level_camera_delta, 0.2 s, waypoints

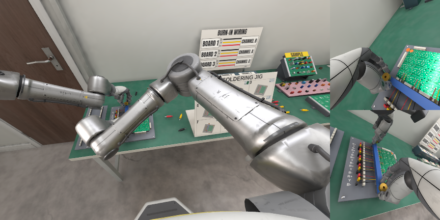R -202 553 326, -1 100 -1, 40 1 92, 22, tips 15 30 135, 26 68 135, 7 68 135, -11 44 65. L -234 554 542, 0 100 0, -40 -1 -92, 21, tips 15 -31 134, 26 -68 136, 7 -69 136, -11 -45 63. Base. Camera 598, 0 75 66, 100 0 0

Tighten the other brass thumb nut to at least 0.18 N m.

R500499500501439499503t500499499i500503500m500502500r500500500 L500498501501438499503t500502500i500498500m500498500r500500500 B500500500
